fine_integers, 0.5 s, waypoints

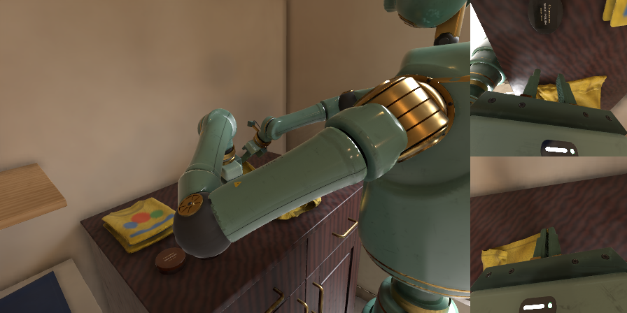R 684 -79 80, 68 10 -73, 14 -99 0, 3. L 421 246 131, 8 -17 -98, 96 -24 12, 33. Base. Camera -73 672 487, 69 -64 -35, -70 -72 -6
68388,-7858,7952,-28622,-1934,-11408,313,42063,24632,13051,23378,18038,-599,3275,0,0,0

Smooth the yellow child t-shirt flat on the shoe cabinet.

68955,-10666,6509,-28901,-694,-11844,540,42056,24645,13026,23274,18079,-539,3275,4,-57,3
